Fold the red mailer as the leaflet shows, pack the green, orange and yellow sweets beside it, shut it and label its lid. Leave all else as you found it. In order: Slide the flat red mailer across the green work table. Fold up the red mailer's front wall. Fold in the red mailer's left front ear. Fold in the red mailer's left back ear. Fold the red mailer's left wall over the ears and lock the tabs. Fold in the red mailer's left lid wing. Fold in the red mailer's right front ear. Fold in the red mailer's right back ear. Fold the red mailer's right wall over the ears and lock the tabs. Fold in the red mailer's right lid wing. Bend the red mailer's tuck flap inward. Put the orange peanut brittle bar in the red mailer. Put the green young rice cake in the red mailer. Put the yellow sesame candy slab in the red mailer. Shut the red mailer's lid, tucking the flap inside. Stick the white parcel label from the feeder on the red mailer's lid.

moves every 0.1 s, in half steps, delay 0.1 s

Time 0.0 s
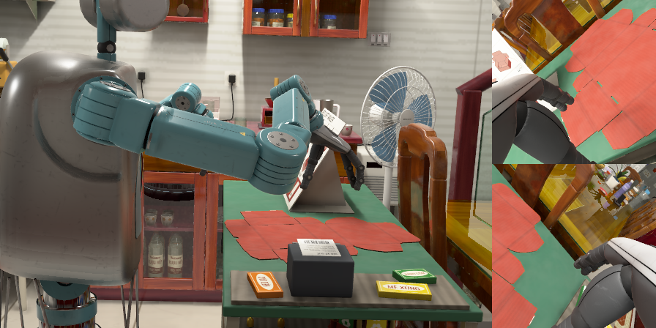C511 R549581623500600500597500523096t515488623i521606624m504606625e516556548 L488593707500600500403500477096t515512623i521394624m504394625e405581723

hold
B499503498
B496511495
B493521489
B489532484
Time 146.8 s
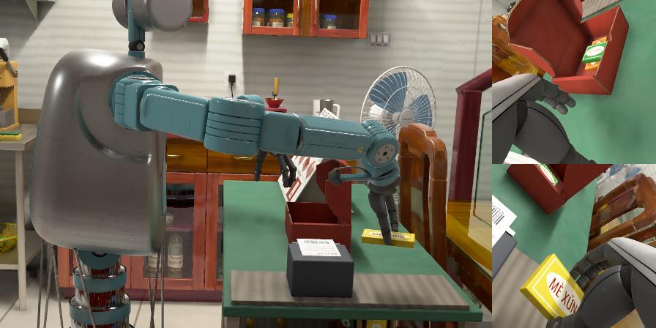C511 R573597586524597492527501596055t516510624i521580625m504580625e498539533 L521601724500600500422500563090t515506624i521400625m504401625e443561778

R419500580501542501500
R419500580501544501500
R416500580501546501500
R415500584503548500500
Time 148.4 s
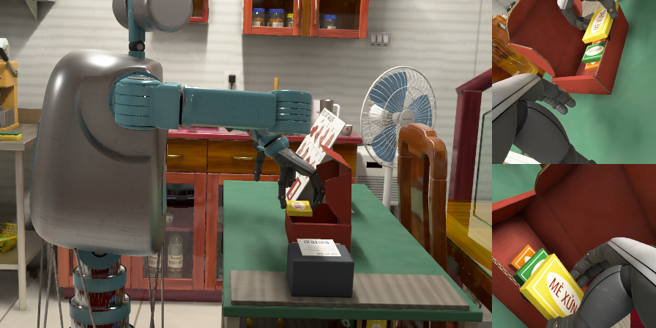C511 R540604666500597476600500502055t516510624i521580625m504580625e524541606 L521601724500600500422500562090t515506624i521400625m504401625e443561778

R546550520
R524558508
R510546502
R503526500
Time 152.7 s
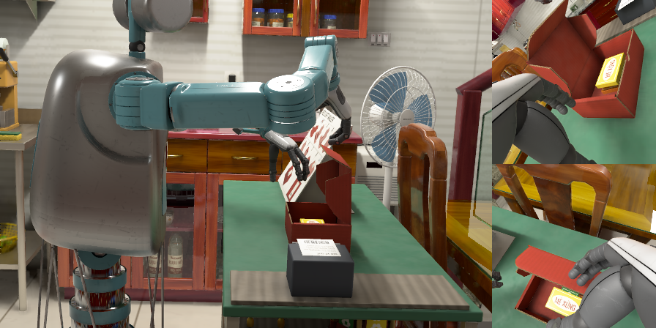C511 R549557663457574552587549501058t515509624i521583625m504583625e523533572 L532598719514597483431522569090t515506624i521400625m504401625e446564776

R578548496514510527500t500514499i500491499m500495499e506528527 L537488485482512484500
R555554504512508519500t500502500i500498500m500499500 L536488483482510484500
R529556508508508514500t500499500i500502500 L538488482484510482500
R502550514m500502500 L538490482485510484500
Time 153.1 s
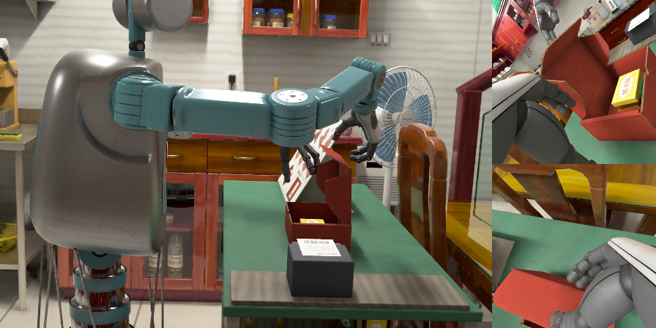C511 R563567664447558562575566502046t515517624i521577625m504580625e524540578 L541595715524592469441539570090t515506624i521400625m504401625e450569772

R482540516500502500500 L536490483485510487500
R475524512498500486500t500498500m500501500 L518494487489506491500
R479514503495498474500 L499502490
R482508501494496470500 L489504491
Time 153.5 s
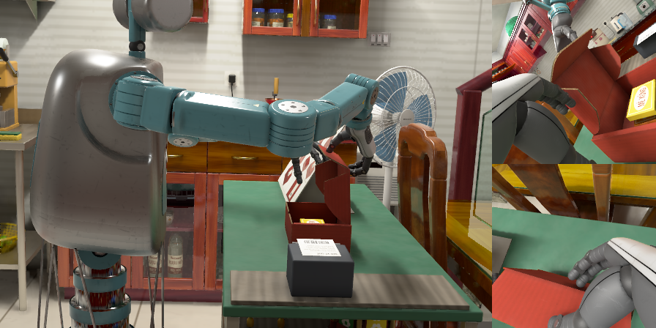C511 R560575667452562562580560501054t516512624i521581625m504582625e523545576 L546593711530586459449550570090t515506624i521400625m504401625e454574767

R482508501494496470500 L489506491
R482510501494496470500 L490506493
R482512501494496470500t499501500 L490506493
R480520502491496473500e496496487 L490506493
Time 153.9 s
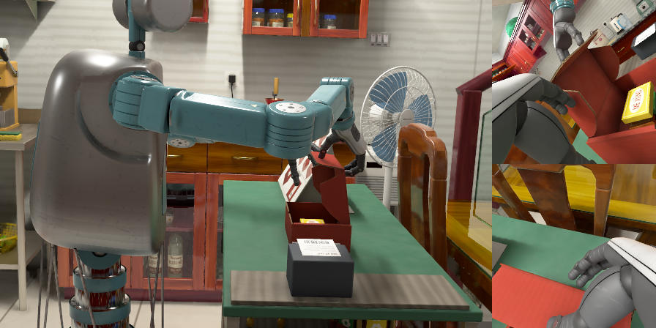C511 R556577667466574558591541502055t516512624i521581625m504582625e522545572 L544594709530586459449550569090t515506624i521401625m504401625e453575768

R483530502488494475500 L490506493
R489530502485494484500t498501500 L489506494
R493530501485496495500 L489508494
R496526501486496499500 L489508494500502500500
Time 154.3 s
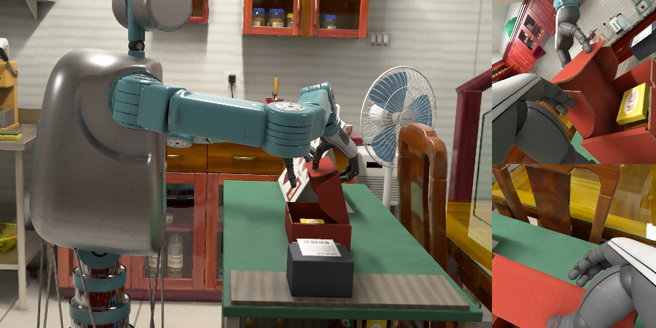C511 R554583667473583549595530502055t516511624i521581625m504582625e522545572 L542596708530586459449550569090t515506624i521401625m504401625e451575768

R497526503487496501500t497502500 L490508495
R499518501492498500500 L494504497
hold
Rt497503500
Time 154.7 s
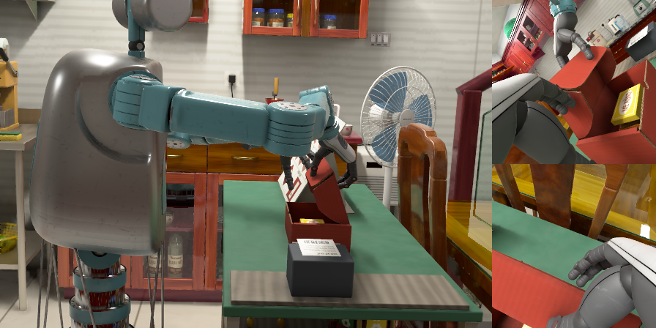C511 R553586667472586543595530502055t516511624i521581625m504582625e523545575 L540597707530586459449550570090t515506624i521401625m504401625e450575769

hold
R499504499499500499500 L500502500
R490510501492498488500 L493508501
R480514502487496477500t497503499 L484516501
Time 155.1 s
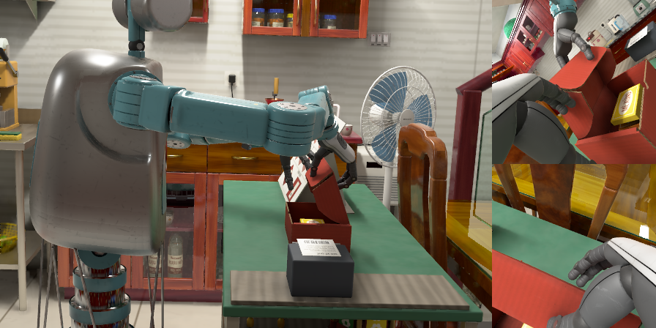C511 R553587667475588541596527502055t516512625i521581625m504582625e523545575 L540597707529586459449550570090t515506624i521401625m504401625e449576769

R473516503486496473500 L482518501
R472518502484498471500 L484520501
R474520502483498472500t496502500 L486522499
R477522502483500472500e506496527 L487522501
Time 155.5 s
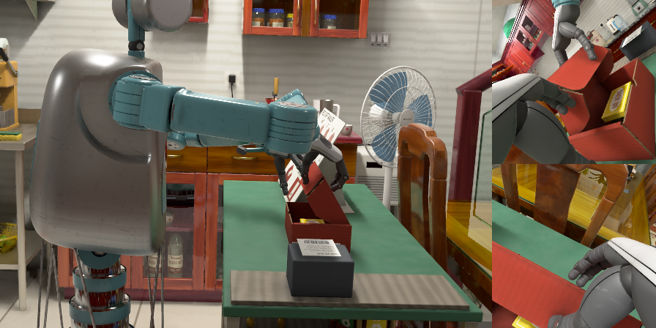C511 R548590667491594532600509502053t515513624i521581625m504582625e523544577 L537601707530586459449550570090t515506624i521401625m504401625e446577769

R477522502484500471500 L487522501
R477524502483500470500 L487522504e487500507
R479526503483502472500 L494514517
R481528503484504471500t499501500m500499500 L499502531501498501500
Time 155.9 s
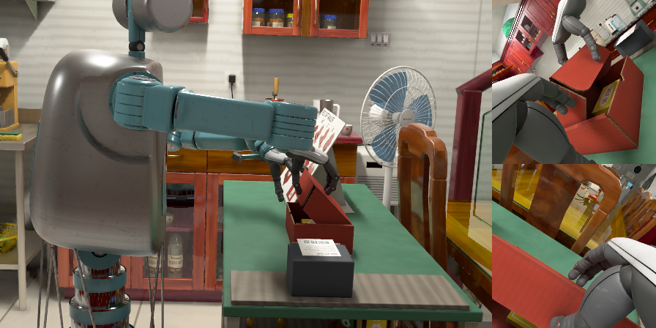C511 R544594667511597521599488502054t513513624i521581625m504582625e524544583 L534606708529586459449550570090t515506624i521401625m504401625e443578770

R483530502484504471500 L497484535507496505500
R483532502486504473500t500501501 L493468534514496509500
R480530502484504480500t501501501m500498500 L492456529518494513500
R480530502483504488500 L490454525519492515500
